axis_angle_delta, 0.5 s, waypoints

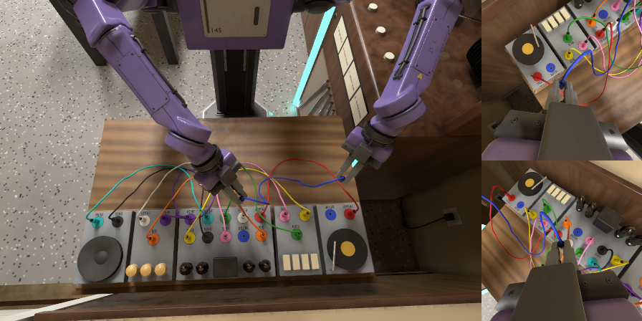R 650 -4 194, 41 48 -78, 75 -66 0, 11. L 599 276 188, 43 -27 -86, -68 -73 -11, 12. Base. Camera 798 -11 802, -37 2 -93, 3 100 2

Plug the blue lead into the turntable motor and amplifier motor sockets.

right position: 7.5 0.8 -7.2; rotation: 0.03 -0.05 -1.00 13.7; gripper: 0.0
left position: 6.7 0.5 -6.7; rotation: -0.79 -0.45 0.42 18.0; gripper: 0.0
base: 0.0 0.0 0.0
